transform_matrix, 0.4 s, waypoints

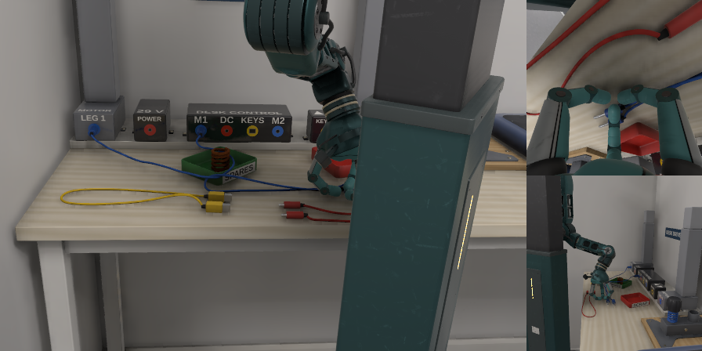R 58 -232 787, -2 -17 -98, 85 -53 8, 13, tips 0 -15 137, 12 7 136, -14 8 137. Base. Camera -233 637 1189, 43 -82 -38, -88 -48 4
matrix: 0.532 0.846 -0.015 0.058 0.833 -0.527 -0.172 -0.232 -0.154 0.079 -0.985 0.787; gripper: 0.013; thumb: 0.000 -0.015 0.137; index: 0.012 0.007 0.136; middle: -0.014 0.008 0.137
base: 0.000 0.000 0.000

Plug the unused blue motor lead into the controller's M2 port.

matrix: 0.533 0.846 -0.012 0.058 0.834 -0.527 -0.161 -0.235 -0.143 0.076 -0.987 0.794; gripper: 0.021; thumb: 0.000 -0.020 0.137; index: 0.017 0.010 0.136; middle: -0.019 0.012 0.137
